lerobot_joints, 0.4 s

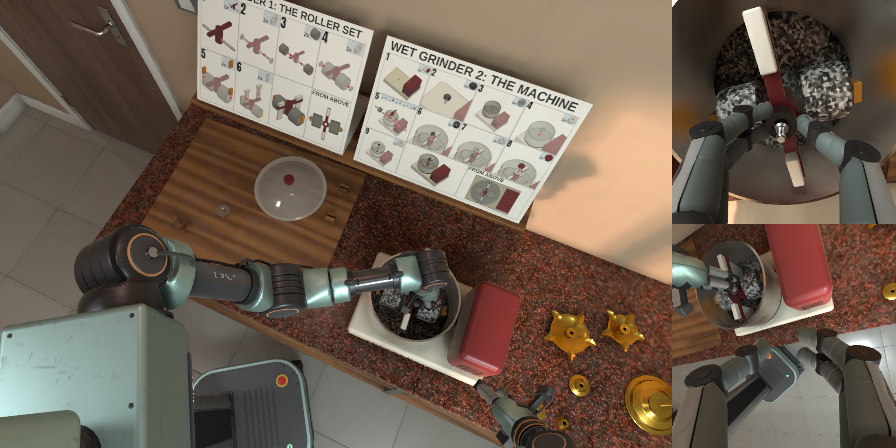R joints 51 -12 55 18 -100 61, 650 -27 382, 3 44 -90, 68 -67 -31, 25, tips 0 -22 145, 12 20 147, -12 21 147. L joints 32 -1 61 -1 -92 -47, 585 225 199, 1 0 -100, -68 74 0, 22, tips 0 20 146, 12 -18 147, -12 -20 147. Torso joints 920. Base. Camera 341 10 1300, 7 38 -92, 99 -17 0
{"right_j1.pos": 50.7, "right_j2.pos": -11.9, "right_j3.pos": 55.5, "right_j4.pos": 18.2, "right_j5.pos": -100.2, "right_j6.pos": 61.0, "right_grip.pos": 20, "right_thumb_x.pos": 0.0, "right_thumb_y.pos": -21.5, "right_thumb_z.pos": 145.5, "right_index_x.pos": 11.5, "right_index_y.pos": 20.0, "right_index_z.pos": 146.9, "right_middle_x.pos": -11.5, "right_middle_y.pos": 20.6, "right_middle_z.pos": 146.8, "left_j1.pos": 31.6, "left_j2.pos": -1.4, "left_j3.pos": 60.8, "left_j4.pos": -1.2, "left_j5.pos": -91.9, "left_j6.pos": -46.8, "left_grip.pos": 17, "left_thumb_x.pos": 0.0, "left_thumb_y.pos": 19.8, "left_thumb_z.pos": 145.6, "left_index_x.pos": 11.5, "left_index_y.pos": -18.4, "left_index_z.pos": 146.8, "left_middle_x.pos": -11.5, "left_middle_y.pos": -20.2, "left_middle_z.pos": 146.5, "t1.pos": 919.7, "forward.pos": 0.0, "left.pos": 0.0, "turn_left.pos": 0.0}

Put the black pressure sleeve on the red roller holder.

{"right_j1.pos": 50.7, "right_j2.pos": -11.9, "right_j3.pos": 55.5, "right_j4.pos": 18.2, "right_j5.pos": -100.2, "right_j6.pos": 61.0, "right_grip.pos": 19, "right_thumb_x.pos": 0.0, "right_thumb_y.pos": -20.8, "right_thumb_z.pos": 145.5, "right_index_x.pos": 11.5, "right_index_y.pos": 19.8, "right_index_z.pos": 146.9, "right_middle_x.pos": -11.5, "right_middle_y.pos": 20.5, "right_middle_z.pos": 146.9, "left_j1.pos": 31.7, "left_j2.pos": -1.4, "left_j3.pos": 60.6, "left_j4.pos": -1.2, "left_j5.pos": -91.8, "left_j6.pos": -46.8, "left_grip.pos": 27, "left_thumb_x.pos": 0.0, "left_thumb_y.pos": 27.0, "left_thumb_z.pos": 145.8, "left_index_x.pos": 11.5, "left_index_y.pos": -25.8, "left_index_z.pos": 146.8, "left_middle_x.pos": -11.5, "left_middle_y.pos": -26.9, "left_middle_z.pos": 146.6, "t1.pos": 919.6, "forward.pos": 0.0, "left.pos": 0.0, "turn_left.pos": 0.0}
